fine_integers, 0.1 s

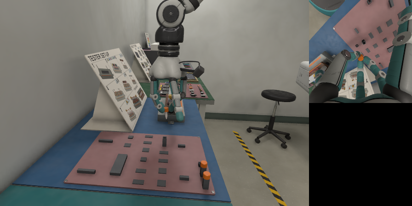R 539 201 123, 0 1 -100, 95 31 0, 12, tips 0 -13 147, 113 -36 129, 9 11 148, -8 11 148, -113 -37 129. Camera 358 720 322, 37 -87 -32, -92 -40 2
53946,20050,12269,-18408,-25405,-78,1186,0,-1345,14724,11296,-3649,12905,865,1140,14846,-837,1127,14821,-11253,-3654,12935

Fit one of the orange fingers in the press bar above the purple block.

55321,14891,13888,-18408,-25380,-3,0,0,-778,14427,11290,-3640,12914,449,675,14580,-397,700,14527,-11200,-3653,12999
